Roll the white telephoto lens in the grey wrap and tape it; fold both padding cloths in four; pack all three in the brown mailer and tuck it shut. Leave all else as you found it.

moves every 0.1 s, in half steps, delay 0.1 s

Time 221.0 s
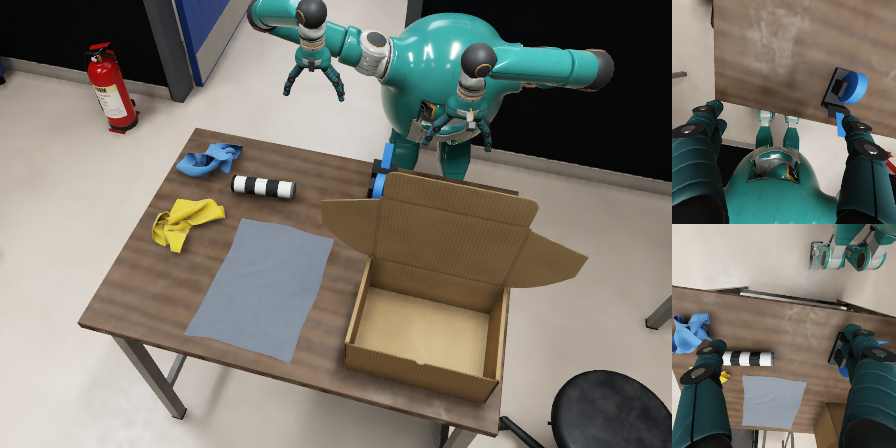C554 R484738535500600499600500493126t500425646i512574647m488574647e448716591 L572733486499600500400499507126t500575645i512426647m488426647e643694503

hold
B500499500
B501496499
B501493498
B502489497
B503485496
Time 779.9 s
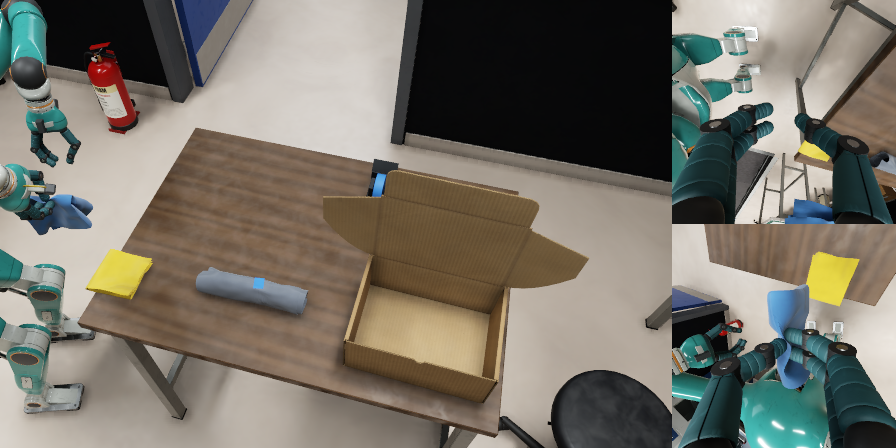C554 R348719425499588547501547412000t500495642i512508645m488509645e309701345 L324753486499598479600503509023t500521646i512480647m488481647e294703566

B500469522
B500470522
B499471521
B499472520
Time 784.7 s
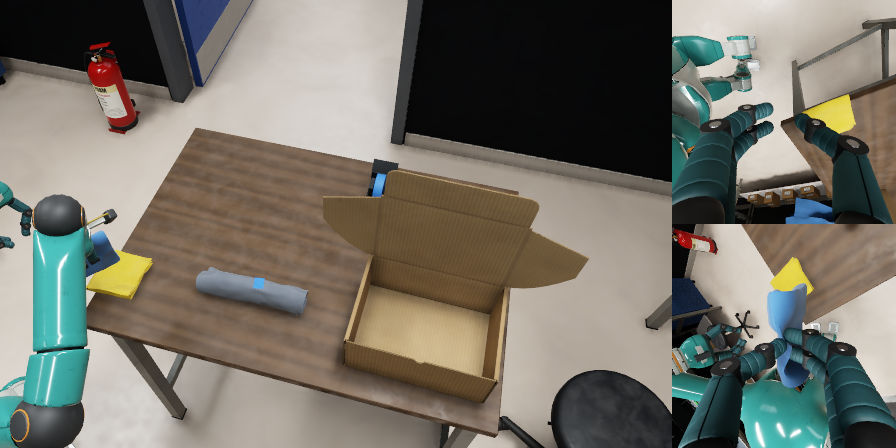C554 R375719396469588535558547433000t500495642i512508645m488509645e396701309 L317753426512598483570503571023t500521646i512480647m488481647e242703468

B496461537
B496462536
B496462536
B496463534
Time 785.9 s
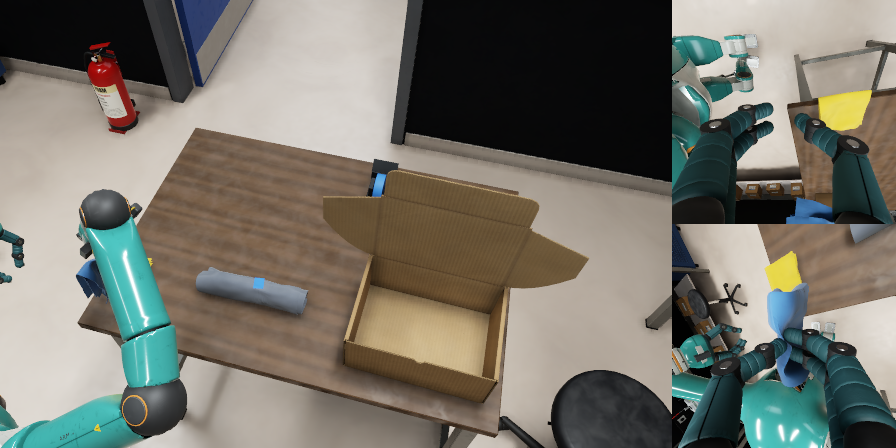C554 R386719392460588525575547453000t500495642i512508645m488509645e433701316 L322753405517598488546503589023t500521646i512480647m488481647e238703423

B497479520
B498481518
B498484515
B498486512
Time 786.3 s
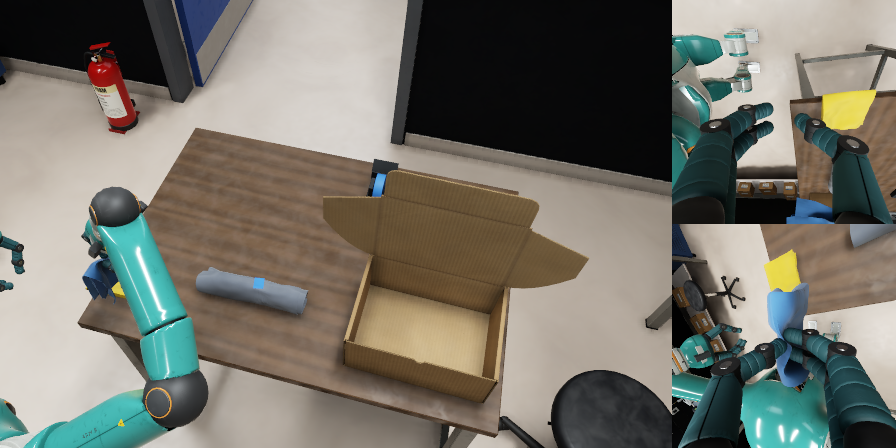C554 R389719392459588522578547458000t500495642i512508645m488509645e440701319 L324753401518598489541503591023t500521646i512480647m488481647e239703413

B498489510
B499492508
B499494506
hold
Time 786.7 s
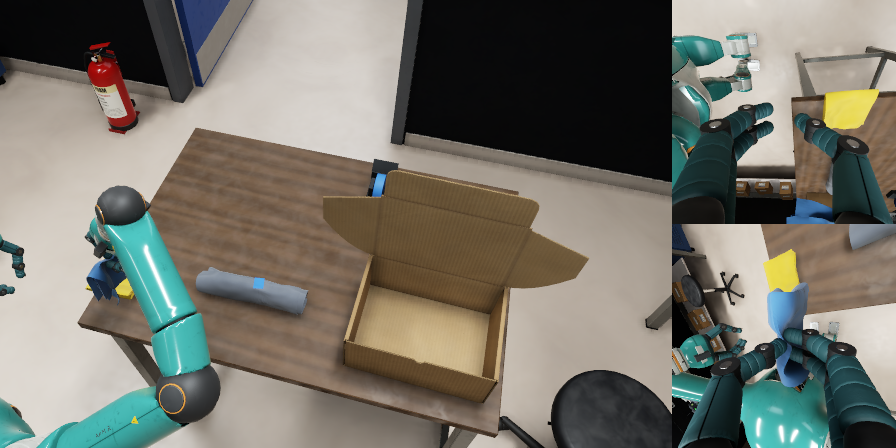C554 R390719392458588521579547460000t500495642i512508645m488509645e444701321 L325753399518598489538503592023t500521646i512480647m488481647e240703408

B500498501
B501496501
B502492503
B503488505
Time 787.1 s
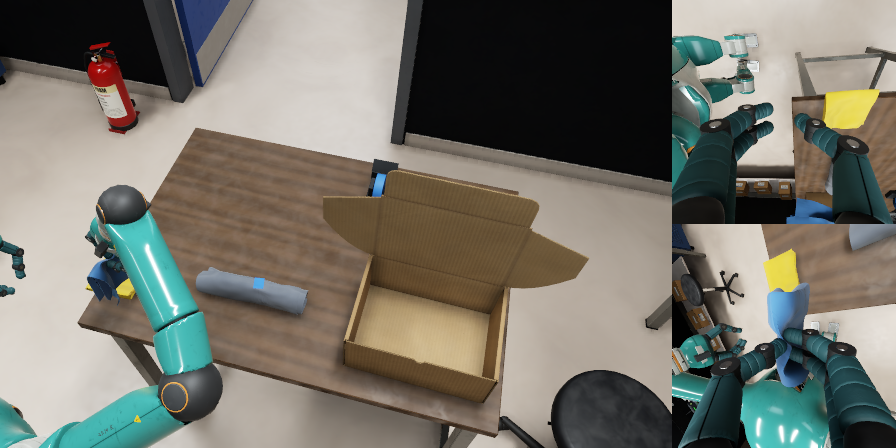C554 R391719392458588521579547461000t500495642i512508645m488509645e445701321 L325753398518598489537503593023t500521646i512480647m488481647e241703407

B504483506
B505479508
B506475509
B507472510
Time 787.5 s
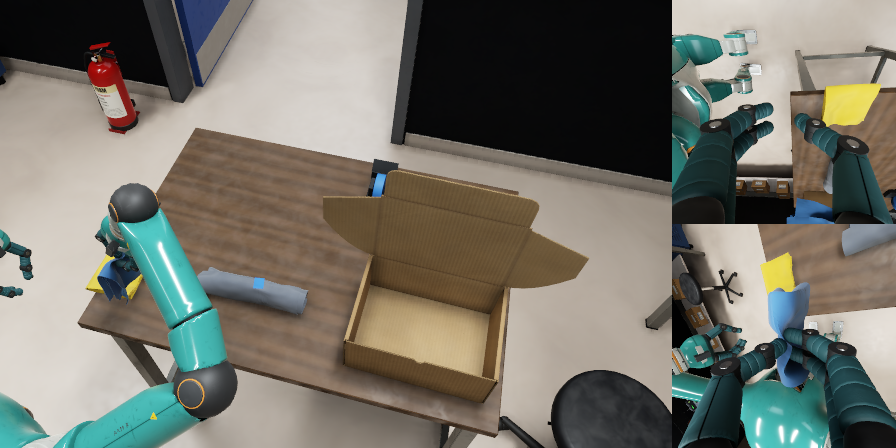C554 R396719393458588520580547462000t500495642i512508645m488509645e451701322 L330753397518598490535503593023t500521646i512480647m488481647e246703405

B508469511
B509467512
B509465513
B509464514
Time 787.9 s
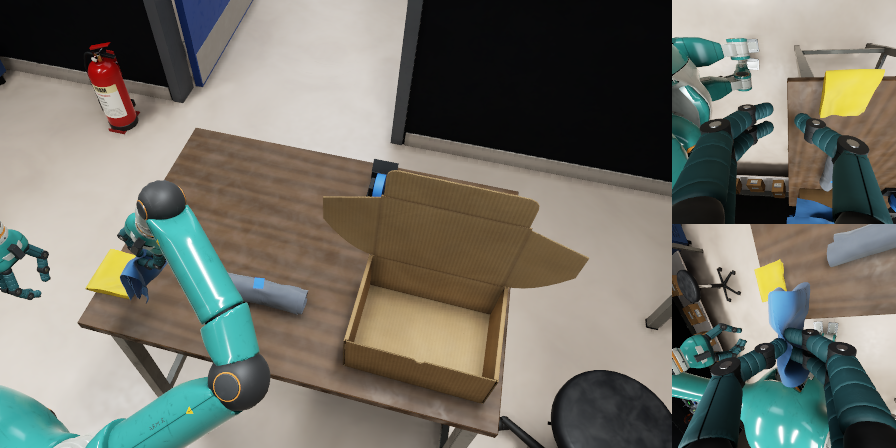C554 R405719394457588519581547464000t500495642i512508645m488509645e464701325 L339753396519598490533503594023t500521646i512480647m488481647e256703401

B509463514
B510462514
B510462514
B509463514
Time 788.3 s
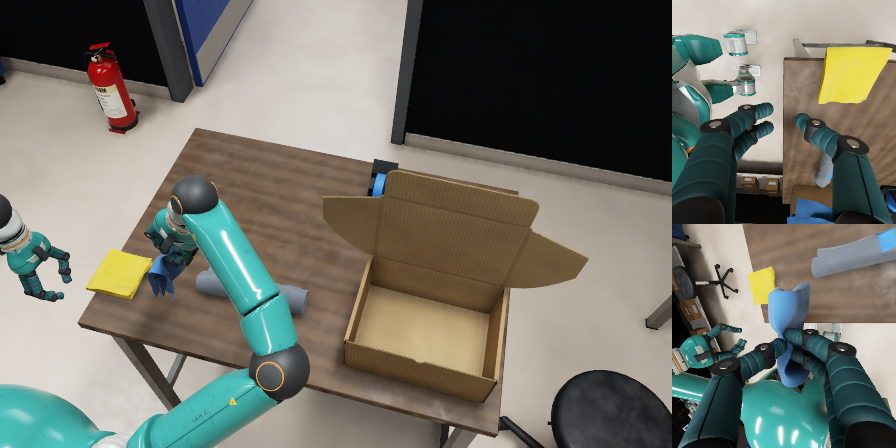C554 R417719395456588517582547468000t500495642i512508645m488509645e479701330 L352753395519598491529503596023t500521646i512480647m488481647e268703397

B509465513
B509467512
B508469512
B507471511
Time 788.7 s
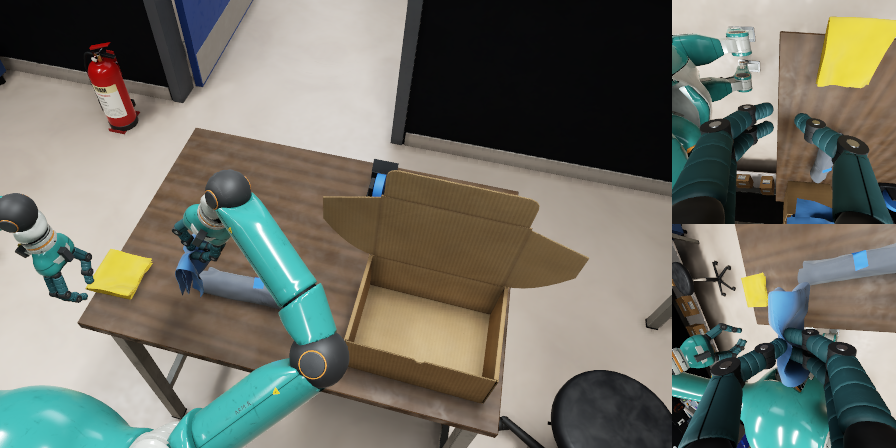C554 R431719398456588515584547472000t500495642i512508645m488509645e494701334 L365753395519598492524503597023t500521646i512480647m488481647e280703393

B506474509
B505477508
B505481507
B504486505
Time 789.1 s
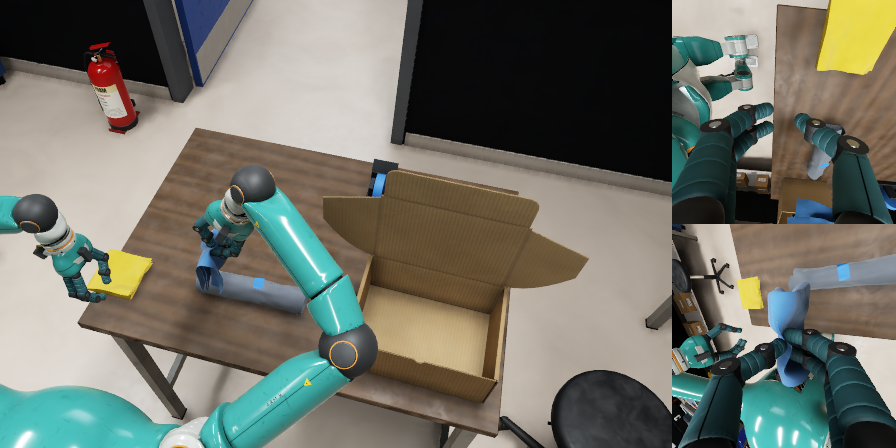C554 R440719400455588514584547474000t500495642i512508645m488509645e505701338 L374753395519598492522503598023t500521646i512480647m488481647e289703390

B503491504
B501495502
hold
hold
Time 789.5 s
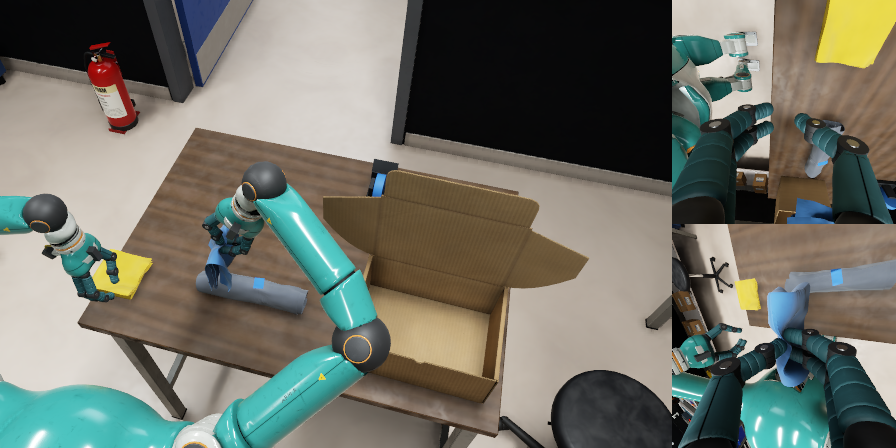C554 R444719401455588513585547475000t500495642i512508645m488509645e509701340 L378753395519598493520503598023t500521646i512480647m488481647e293702389

hold
hold
hold
hold
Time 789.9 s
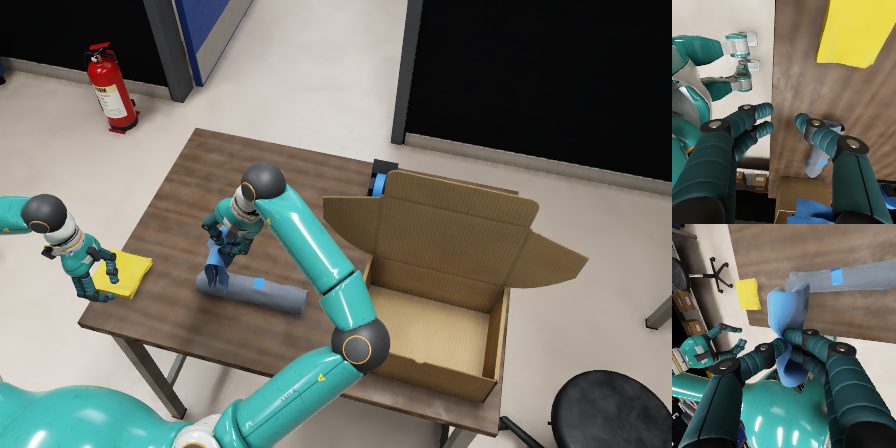C554 R443719401455588513585547475000t500495642i512508645m488509645e509701340 L378753395520598493520503598023t500521646i512480647m488481647e293703389

hold
hold
hold
hold
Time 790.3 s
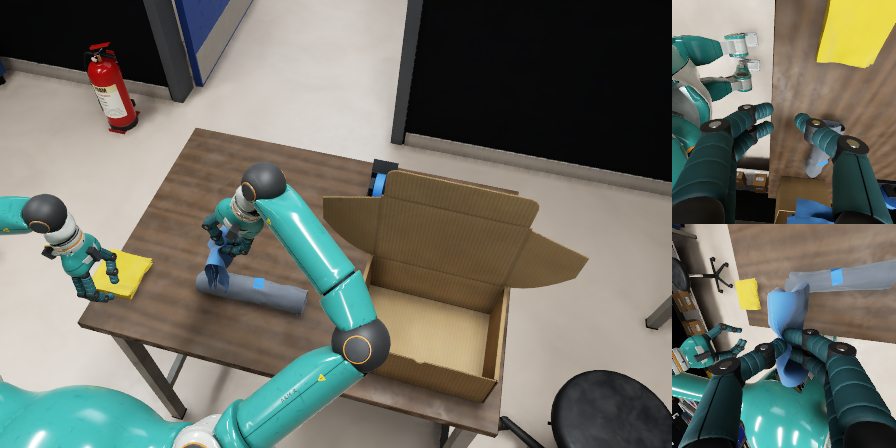C554 R443719401455588513585547475000t500495642i512508645m488509645e509701340 L378753395520598493520503598023t500521646i512480647m488481647e293703389

hold
hold
hold
hold
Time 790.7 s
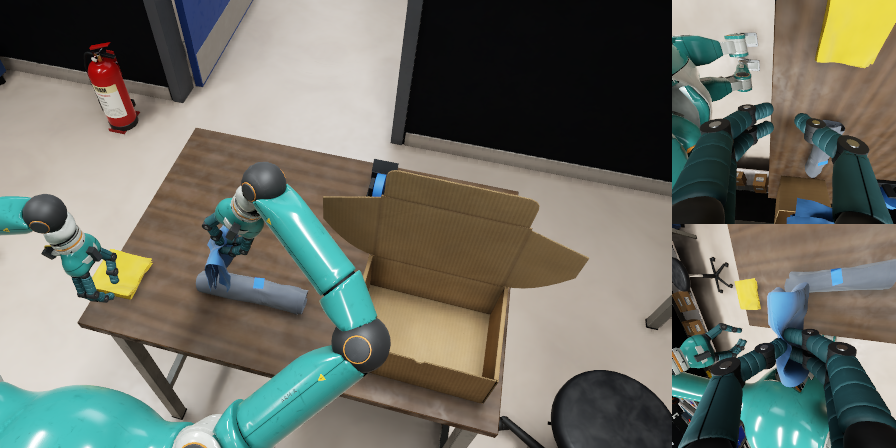C554 R443719401455588513585547475000t500495642i512508645m488509645e509701340 L378753395520598493520503598023t500521646i512480647m488481647e293703389

hold
hold
hold
hold
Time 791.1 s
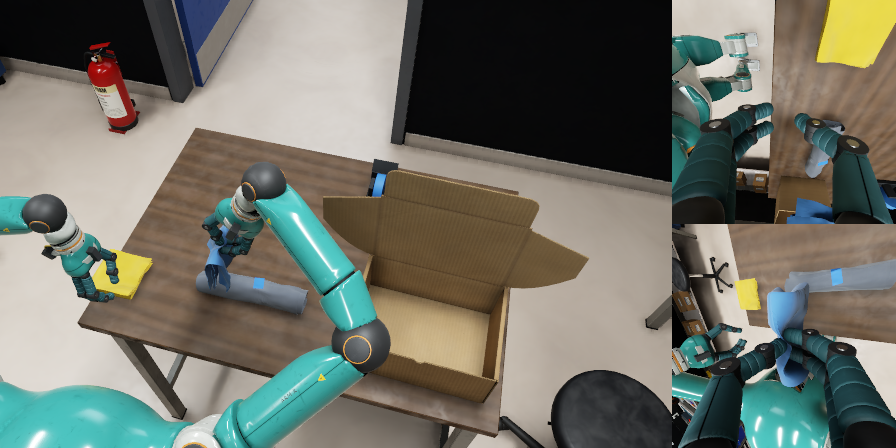C554 R443719401455588513585547475000t500495642i512508645m488509645e509701340 L378753395520598493520503598023t500521646i512480647m488481647e293703389

hold
L494502504501502498500
L489502508505504496500t500501500i500500499m500499500
L483504511506506492500
L477506513507508490500i500498500m500498500
L471508517511510488500t500501500
